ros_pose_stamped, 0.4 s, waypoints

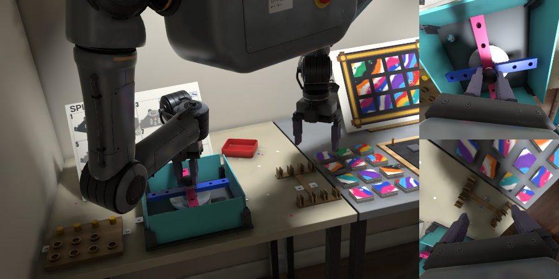R 125 -299 130, 0 0 -100, -94 -33 0, 94. L 288 27 93, 0 0 -100, -74 -67 0, 31. Base. Camera -539 500 645, 75 -51 -42, -60 -79 -11
right_pose: {position: {x: 0.1246, y: -0.2992, z: 0.1304}, orientation: {x: 0.816, y: -0.578, z: 0.001, w: 0.001}}
right_gripper: {position: 0.0940}
left_pose: {position: {x: 0.2876, y: 0.0270, z: 0.0928}, orientation: {x: -0.915, y: 0.404, z: -0.002, w: 0.002}}
left_gripper: {position: 0.0305}
base: {forward: 0.0000, left: 0.0000, turn_left: 0.000}

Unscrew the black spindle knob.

right_pose: {position: {x: 0.1239, y: -0.2999, z: 0.1302}, orientation: {x: 0.816, y: -0.578, z: 0.000, w: 0.002}}
left_pose: {position: {x: 0.2870, y: 0.0261, z: 0.0937}, orientation: {x: -0.946, y: 0.323, z: -0.001, w: 0.002}}
left_gripper: {position: 0.0455}
